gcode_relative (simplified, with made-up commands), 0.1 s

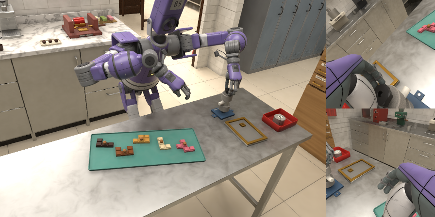R 460 -80 202, -16 44 -88, 94 34 0, 70, tips 15 4 124, 24 89 126, 7 89 125, -10 40 66. L 478 220 153, -1 0 -100, -94 35 1, 45, tips 15 -17 125, 24 -77 125, 7 -77 125, -10 -41 66. Base. Camera 1281 -691 833, -68 44 -58, 49 87 8

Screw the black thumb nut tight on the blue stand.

T1 G91 G1 X0.0 Y0.0 Z0.0 A0.0 B0.0 C0.0 S69.9
T2 G91 G1 X0.4 Y-0.9 Z0.4 A0.0 B0.2 C11.5 S45.7
